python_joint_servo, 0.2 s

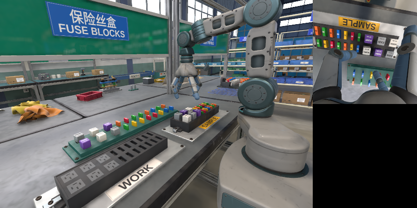R joints 63 -61 -3 111 1 72 -54, 437 -164 145, -1 0 -100, 64 77 -1, 72, tips 0 -43 158, 124 0 138, 0 48 158, -124 0 138. Torso joints 584. Base. Camera 69 504 326, 62 -73 -29, -77 -64 -4
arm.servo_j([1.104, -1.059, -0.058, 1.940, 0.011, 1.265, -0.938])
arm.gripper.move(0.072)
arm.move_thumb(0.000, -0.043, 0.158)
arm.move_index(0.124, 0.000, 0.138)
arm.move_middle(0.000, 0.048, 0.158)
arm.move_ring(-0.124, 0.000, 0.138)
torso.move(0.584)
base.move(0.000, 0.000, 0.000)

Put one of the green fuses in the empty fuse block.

arm.servo_j([1.109, -1.051, -0.052, 1.952, -0.014, 1.243, -0.906])
arm.gripper.move(0.049)
arm.move_thumb(0.000, -0.030, 0.158)
arm.move_middle(0.000, 0.035, 0.158)
